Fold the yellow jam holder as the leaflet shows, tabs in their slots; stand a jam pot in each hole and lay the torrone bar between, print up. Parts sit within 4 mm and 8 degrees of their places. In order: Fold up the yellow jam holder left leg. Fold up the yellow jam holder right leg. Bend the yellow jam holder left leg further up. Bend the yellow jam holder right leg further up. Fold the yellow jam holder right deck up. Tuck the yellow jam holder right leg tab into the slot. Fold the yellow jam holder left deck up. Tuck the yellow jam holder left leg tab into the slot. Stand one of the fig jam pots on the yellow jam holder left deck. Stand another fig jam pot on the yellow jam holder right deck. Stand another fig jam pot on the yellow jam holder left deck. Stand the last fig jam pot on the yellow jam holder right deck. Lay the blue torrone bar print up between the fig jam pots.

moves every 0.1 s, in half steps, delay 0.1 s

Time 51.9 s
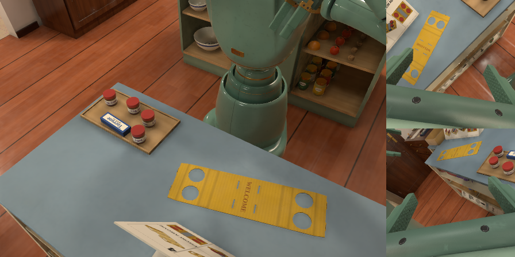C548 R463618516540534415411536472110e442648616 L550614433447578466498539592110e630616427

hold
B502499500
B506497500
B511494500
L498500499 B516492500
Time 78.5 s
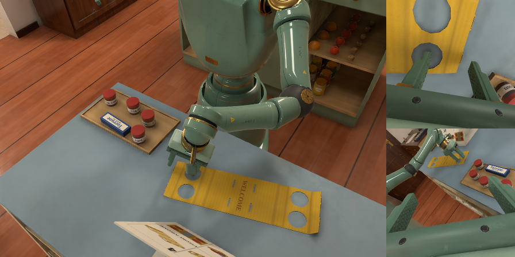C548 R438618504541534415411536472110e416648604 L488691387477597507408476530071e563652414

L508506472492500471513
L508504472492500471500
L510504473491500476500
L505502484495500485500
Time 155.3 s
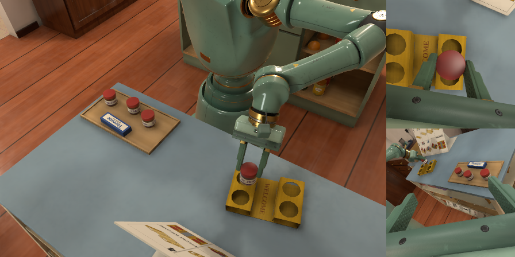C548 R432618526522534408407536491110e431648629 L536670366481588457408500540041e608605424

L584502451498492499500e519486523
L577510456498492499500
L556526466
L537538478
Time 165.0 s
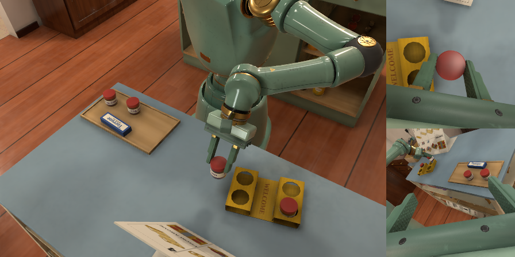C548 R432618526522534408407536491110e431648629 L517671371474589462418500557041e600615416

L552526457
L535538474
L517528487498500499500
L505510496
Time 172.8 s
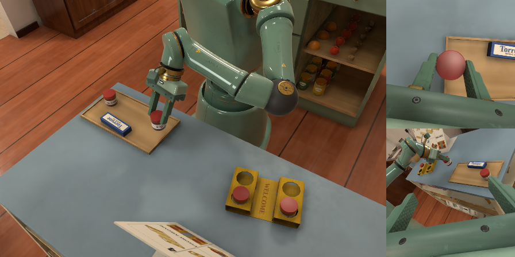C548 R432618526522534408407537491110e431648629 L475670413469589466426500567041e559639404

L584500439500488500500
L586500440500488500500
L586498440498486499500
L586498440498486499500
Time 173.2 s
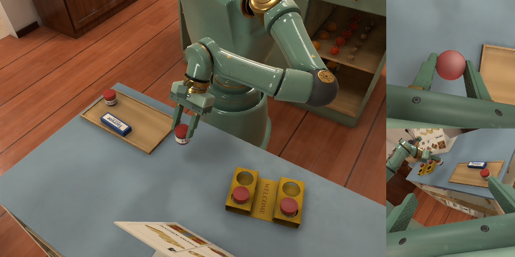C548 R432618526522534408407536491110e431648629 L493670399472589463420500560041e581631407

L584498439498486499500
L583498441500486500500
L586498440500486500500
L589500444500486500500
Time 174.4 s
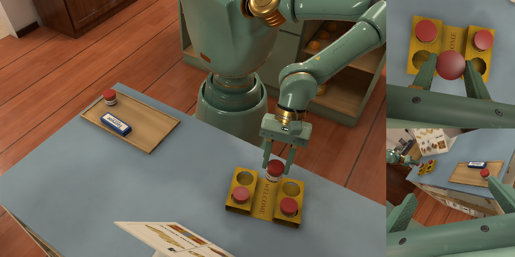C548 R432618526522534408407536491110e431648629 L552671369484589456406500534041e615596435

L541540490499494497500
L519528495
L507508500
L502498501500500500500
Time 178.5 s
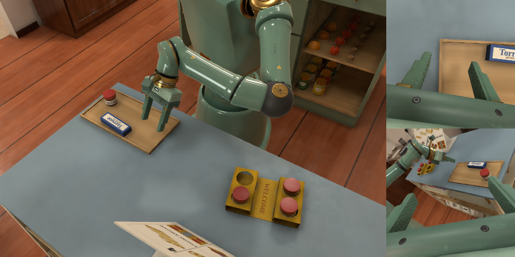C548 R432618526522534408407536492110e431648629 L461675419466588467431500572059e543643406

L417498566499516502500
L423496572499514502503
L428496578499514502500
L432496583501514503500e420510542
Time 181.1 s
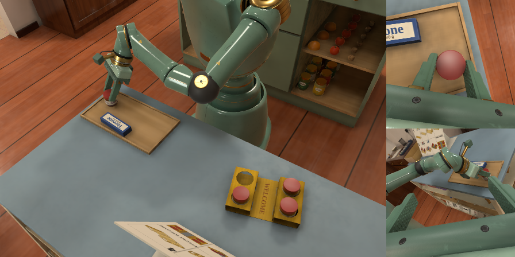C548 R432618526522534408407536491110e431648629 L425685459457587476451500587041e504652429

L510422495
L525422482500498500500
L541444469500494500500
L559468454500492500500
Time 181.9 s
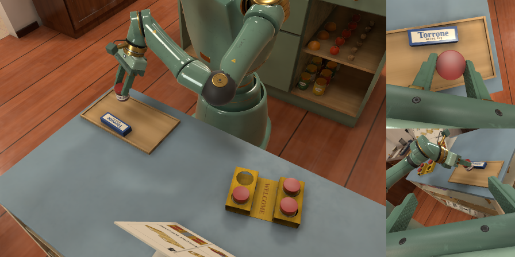C548 R432618526522533408407537491110e431648629 L444670444459587472444500583041e521642412

L586502433500488500500
L586502433498488499500
L586500433499488497500
L585500435501490498500
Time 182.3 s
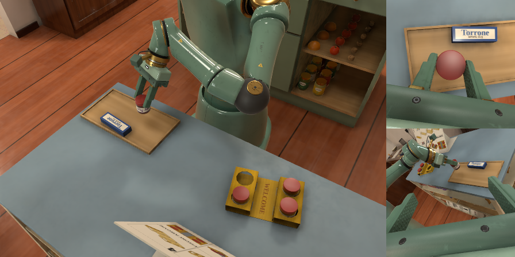C548 R432618526522534408407537491110e431648629 L462670430461587469437500578041e542641405

L586500433500490500500
L586500433498488499500
L586500433498488499500
L585500435498488499500
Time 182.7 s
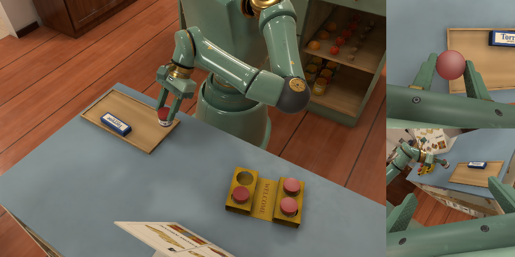C548 R432618526522534408407537491110e431648629 L480670416464587466431500573041e567636404

L584498437500490500500
L585498435500490500500
L584498437500488500500
L585498435498488499500
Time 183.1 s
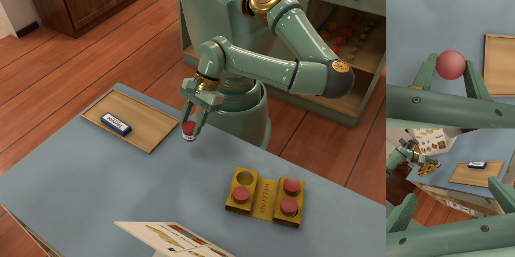C548 R432618526522534408407536491110e431648629 L498670402467587464426500567041e590625410

L584500437498490499500
L585500435500490500500
L584500437500488500500
L580502439500490500500
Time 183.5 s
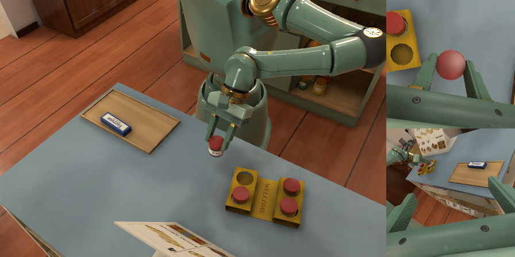C548 R432618526522534408407536491110e431648629 L516671388470587461421500561041e605610420

L571508445498492499500
L556526459498492499500
L536540475
L517528487500498500500
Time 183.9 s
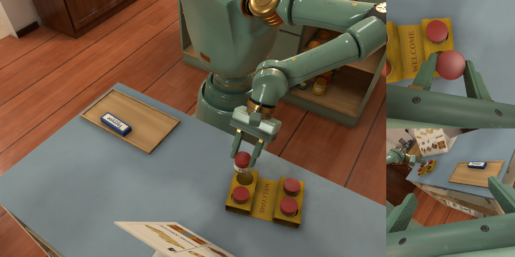C548 R432618526522534408407536491110e431648629 L530675378473587459417500556041e609604425

L505508496
hold
hold
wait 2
L499498502
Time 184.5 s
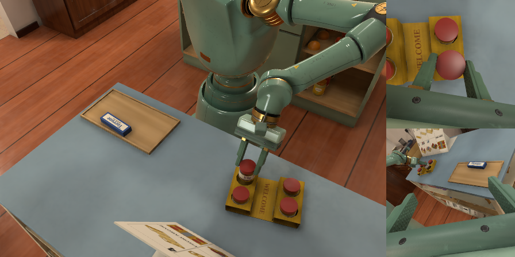C548 R432618526522534408407536491110e431648629 L531677377473587459417500555041e609604425

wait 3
L497506501
L497514501
L498522499
L500524500
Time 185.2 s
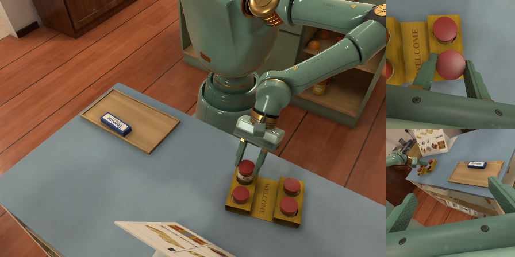C548 R432618526522534408407536491110e431648629 L531679377473587459417500555041e608606424

L502526501
L504526500
L503520499
L502514501500500500515
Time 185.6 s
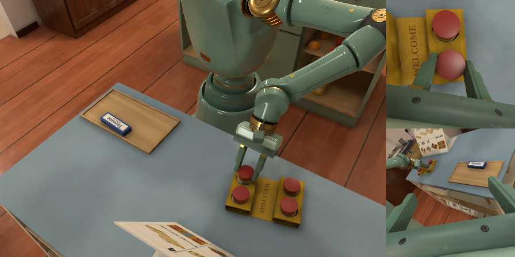C548 R432618526522534408407536491110e431648629 L531685376473587459417500555041e607607422

hold
hold
hold
L500500500
hold
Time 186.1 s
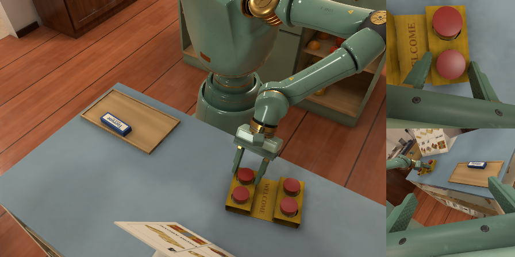C548 R432618526522534408407536491110e431648629 L531687377473587459417500555056e607608422

hold
hold
L490468508500496500500e507504504
L476442516502490501500
L453450527503480502500
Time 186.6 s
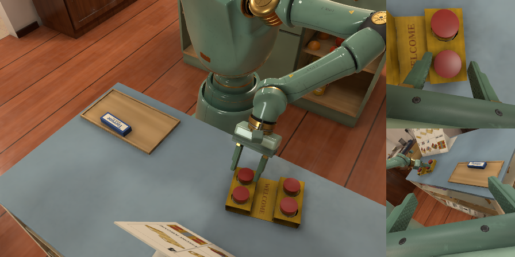C548 R432617526522534408407536491110e431648629 L529680378474587458415500552056e607608423

L432476538504474500500
L421492545507468500500
L416498549507466500500
L415498551506464501500
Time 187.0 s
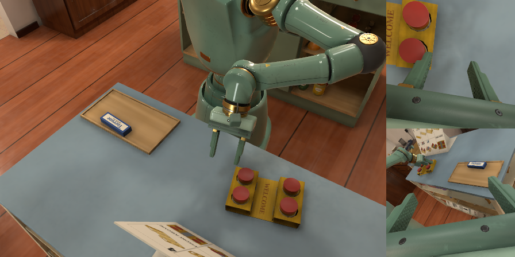C548 R432618526522534408407536491110e431648629 L513677387484589458405498532056e594622412

L414498552506464501500
L415500551504464500500
L413498550506466499500
L413498550506466499500
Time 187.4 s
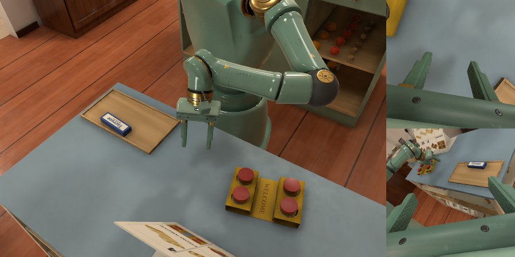C548 R432618526522534408407536492110e431648629 L491677400495591459400496503056e566637404

L415498551504464500500
L415498553506464501500
L415496553506466501500
L415496553506466501500
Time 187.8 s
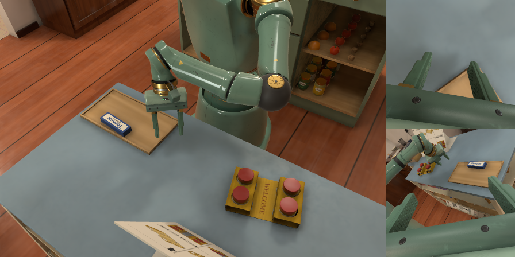C548 R432618526522534408407536492110e431648629 L475677409505592462402497480056e539634404

L414498552506464501500
L415498553506466501500
L415498553505466503500
L415498553505466503500
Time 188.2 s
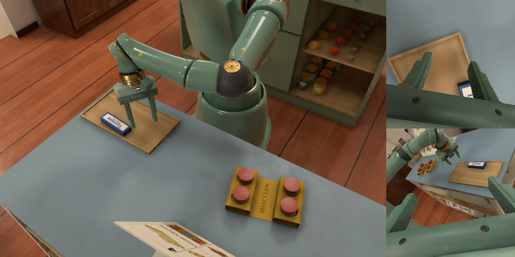C548 R432618526522534408407536492110e431648629 L456676421514593467411497455056e516628412

L413498554508466503500e407492560
L413498554508466503500e410496569
L414500555508466503500e416496580
L413498554505466503500
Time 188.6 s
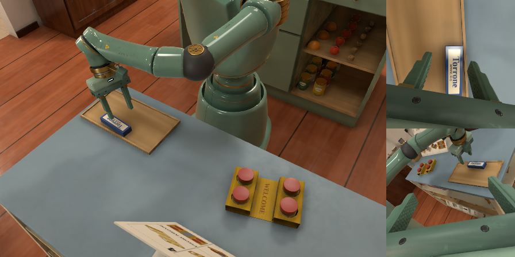C548 R432618526522534408407536492110e431648629 L437676432521595476426500433056e495625428

L419500551505468503500
L452502532503480502500
L485502509
L499502497
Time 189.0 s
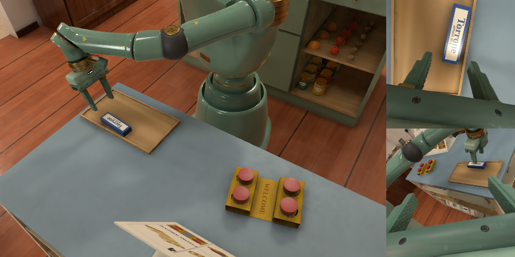C548 R432618526522534408407536491110e431648629 L426676439524595481437501422056e485624443

L501502498501500503500
hold
hold
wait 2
L502498501
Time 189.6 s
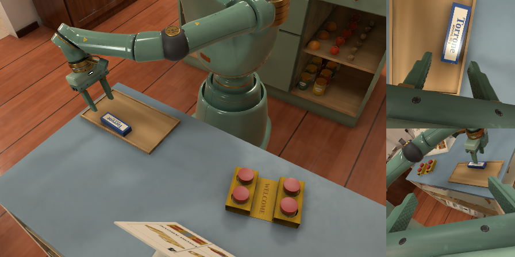C548 R432618526522534408407536491110e431648629 L426676439523596482437500422056e485624443

hold
L503498499
hold
L502500501
hold
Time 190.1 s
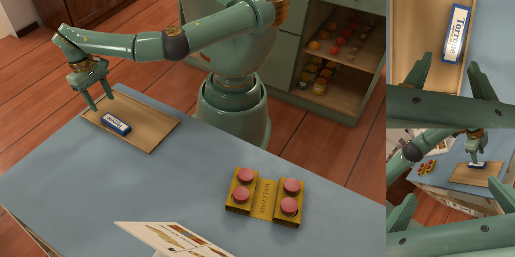C548 R432618526522534408407536491110e431648629 L426676439523596482437500422056e485624442

L500516500
L499548497
L498566496
L498566499
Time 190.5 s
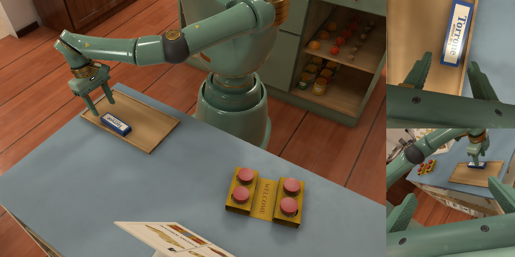C548 R432618526522534408407536491110e431648629 L426685439523596482437501422056e485629444

L500546500
L500520500
L500504500
hold
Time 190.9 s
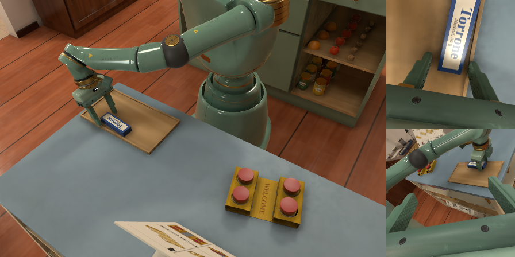C548 R432618526522534408407536491110e431648629 L426691439523596482437500422056e485633446

L500498500500502500466
hold
hold
hold
hold
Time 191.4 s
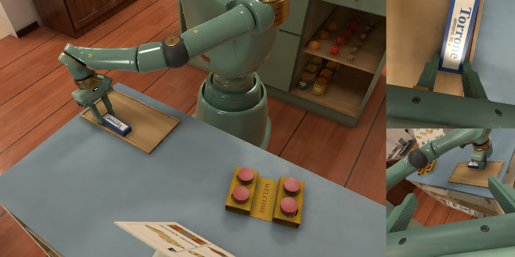C548 R432618526522534408407536491110e431648629 L425691439523596482437501423034e485633446

hold
L506460499
L512424496499502502500
L530422486500508500500
L551446478501514498500
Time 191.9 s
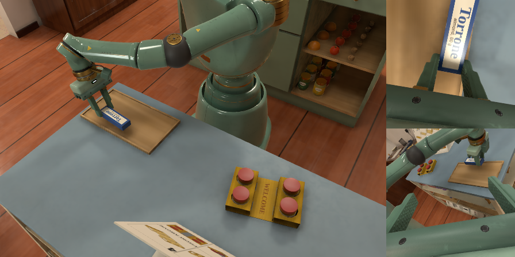C548 R432618526522533408407536491110e431648629 L428680437521596481434499425034e488628438

L572470467501518498500
L588488460501522498500
L597496457501524498500
L597498457499526497500
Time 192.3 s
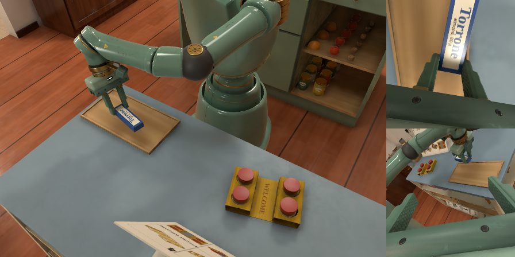C548 R432618526522533408407537491110e431648629 L446676429518596478423499436034e504627419

L597500457499526497500
L596500458499526497500
L599498458501526498500
L599498458501526498500e605516464
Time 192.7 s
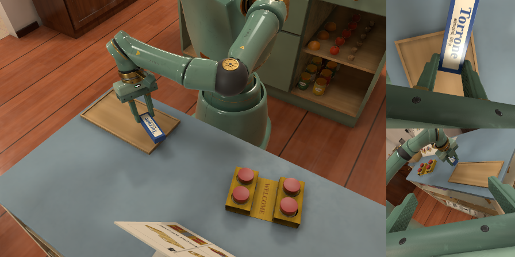C548 R432618526522533408407537491110e431648629 L466676420513596474412499453034e526628407

L597500457499526497500
L597500457499526497500
L596500458498524499500
L598500459498524499500
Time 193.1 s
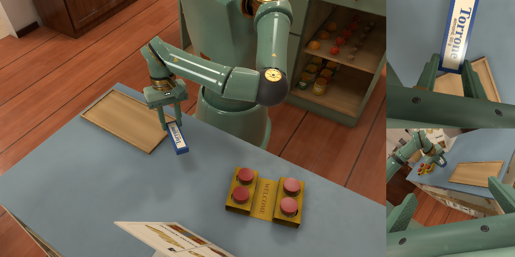C548 R432618526522534408407537491110e431648629 L486676411508596472404499471034e549632402

L599498458498526499500
L597498457498526499500
L595500457501526498500
L593498459501526498500
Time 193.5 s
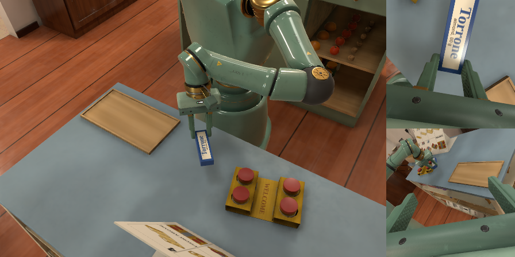C548 R432618526522534408407537491110e431648629 L510676401502596472400500492034e576630405

L595498460498526499500
L596498458497524501500
L595496457497526501500
L593496459498526499500
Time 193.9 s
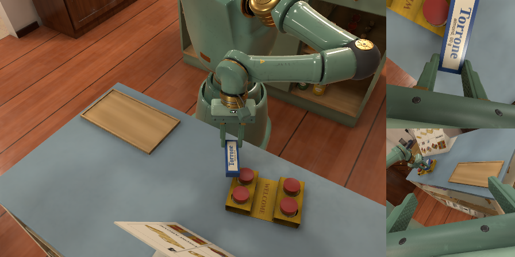C548 R432618526522534408407536491110e431648629 L528676393497596471400500509034e601615416

L591498462498526499500
L586502464500524500500
L571514469500520500500
L552522476498514499500e523488531
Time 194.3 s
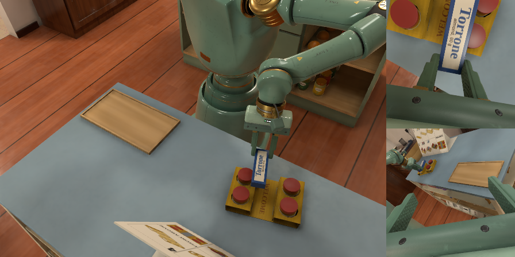C548 R432618526522534408407536491110e431648629 L546677385493596472403500526034e612603429

L529516487498508499500
hold
L502498501
hold
L500502500
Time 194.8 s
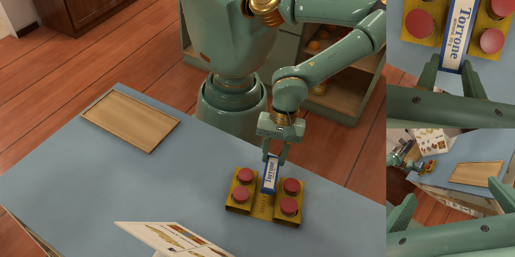C548 R432618526522534408407536491110e431648629 L549680384492596472404501529034e614602431

L497520501
L497540501499502502500
L497544501
L500538500
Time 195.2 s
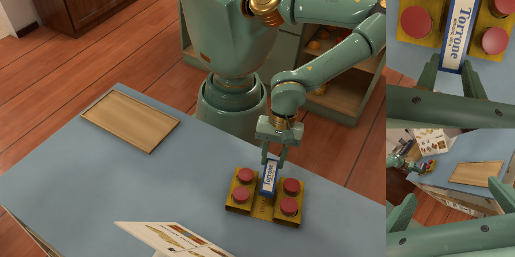C548 R432618526522534408407536491110e431648629 L549685384491596472405500530034e612604429

L502532501
L501526503500500500514
L499512502500500500512
hold
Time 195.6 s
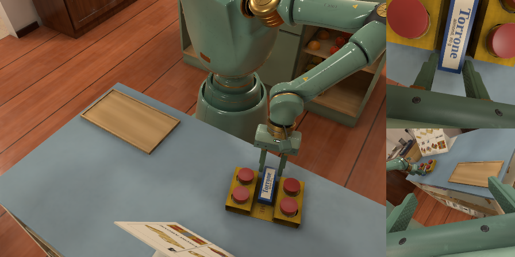C548 R432618526522534408407536491110e431648629 L549692384491596472405500530048e611606427

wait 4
L500500500
hold
hold
hold
L509504524
L516508547500498500500
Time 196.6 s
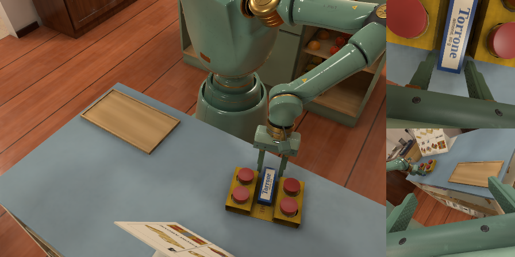C548 R432618526522534408407536491110e431648629 L549693386491596472405500530046e612605428

L514504539
L507502519
hold
hold
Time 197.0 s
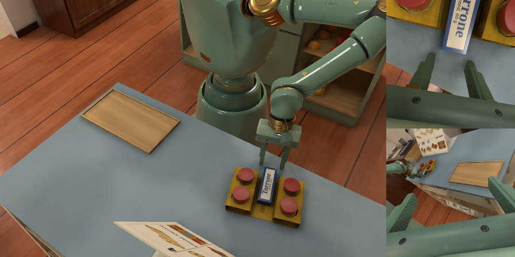C548 R432618526522534408407536491110e431648629 L551693391492596472404500529046e613603430

L500498500500500500468
hold
hold
hold
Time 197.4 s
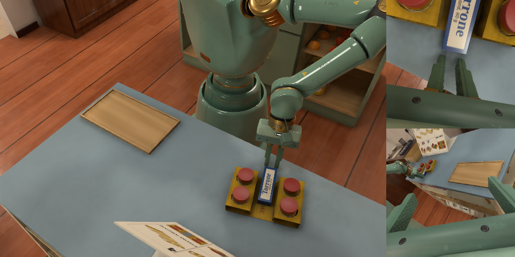C548 R432618526522534408407536491110e431648629 L551693391492596472404500529014e613603430

hold
L497500489
L492500479
L492498474
L492498474
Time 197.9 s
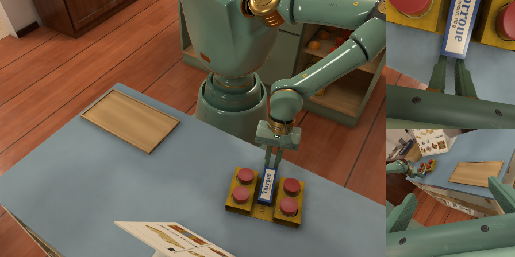C548 R432618526522534408407536491110e431648629 L550693388491596472404500529014e612604428

L492498474
L493500477
L495500481
L497498486
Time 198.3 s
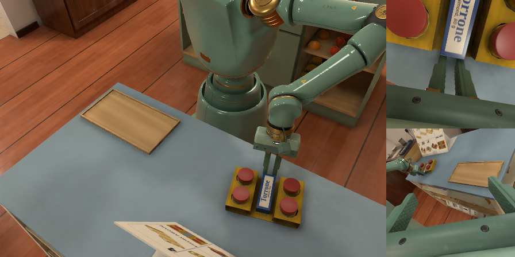C548 R432618526522534408407536491110e431648629 L549693383492596472404500529014e610607426

L498498492
hold
hold
hold
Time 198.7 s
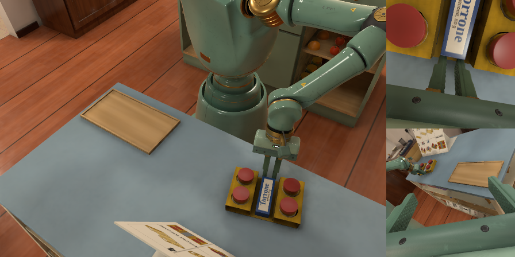C548 R432618526522534408407536491110e431648629 L548693381492596472404500529014e610607425

L503480511e512498512
L506458520500500500505
L506434513497500501500
L501418498493500503519
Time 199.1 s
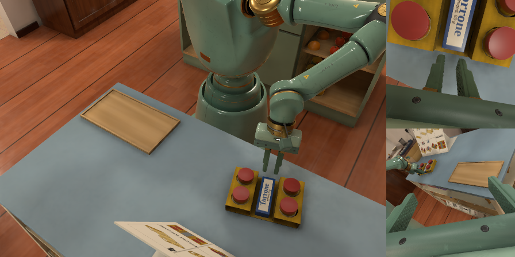C548 R432618526522534408407536491110e431648629 L549685383491595471404500529019e613604429

L494408482488500504500
L492402471481500505522
L490400466477500507500e512492522
L490404466476500509500e512498519
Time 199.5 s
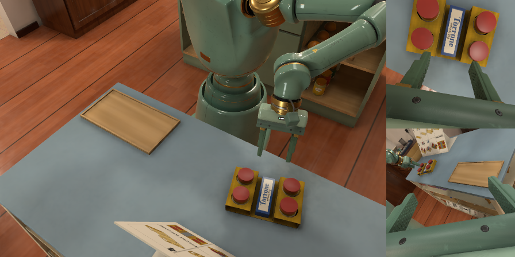C548 R432618526522534408407536491110e431648629 L547662377487589457404500529060e616600435

L493440477482500506500
L498480492
hold
hold
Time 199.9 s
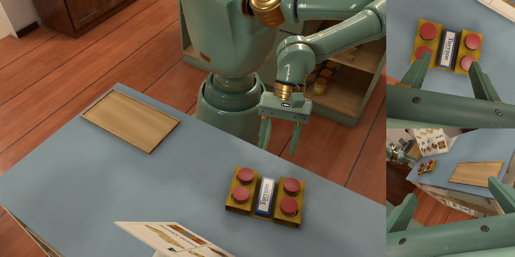C548 R432618526522534408407536491110e431648629 L546657375485587452404500529060e617600436

hold
hold
hold
hold
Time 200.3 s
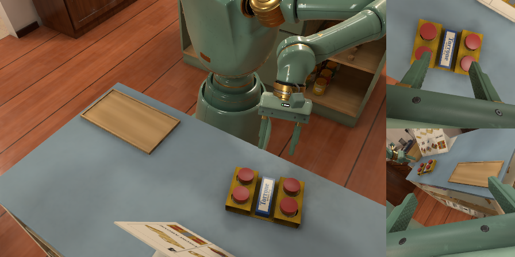C548 R432618526522534408407536491110e431648629 L546657375485587452404500529060e617600436

hold
hold
hold
hold
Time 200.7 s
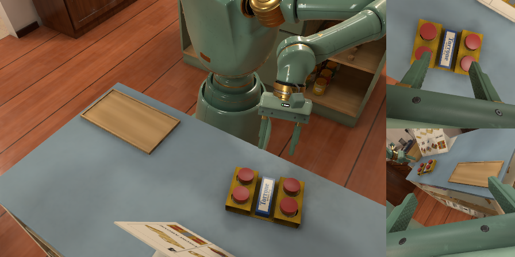C548 R432618526522534408407536491110e431648629 L546657375485587452404500529060e617600436

done
